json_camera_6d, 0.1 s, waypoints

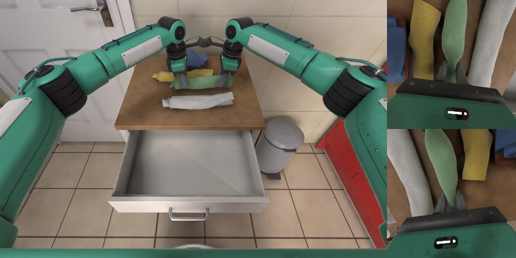R 110 -194 769, -18 59 79, 1 -80 60, 21. L -33 -189 760, 18 58 80, 0 81 -59, 21. Base. Head 0 50. Camera 1307, 0 -64 -77
{"right": {"position": [0.110, -0.194, 0.769], "rotation": [-0.984, -0.112, -0.141, 0.005, -0.800, 0.599], "gripper": 0.021}, "left": {"position": [-0.033, -0.189, 0.760], "rotation": [0.984, -0.103, -0.148, -0.004, 0.809, -0.588], "gripper": 0.021}, "base": [0.000, 0.000, 0.000], "head": [0.000, 0.873]}

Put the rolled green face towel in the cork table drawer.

{"right": {"position": [0.111, -0.210, 0.735], "rotation": [-0.984, -0.111, -0.140, 0.005, -0.801, 0.598], "gripper": 0.020}, "left": {"position": [-0.033, -0.205, 0.725], "rotation": [0.984, -0.103, -0.148, -0.004, 0.810, -0.586], "gripper": 0.020}, "base": [-0.001, 0.000, 0.000], "head": [0.000, 0.862]}
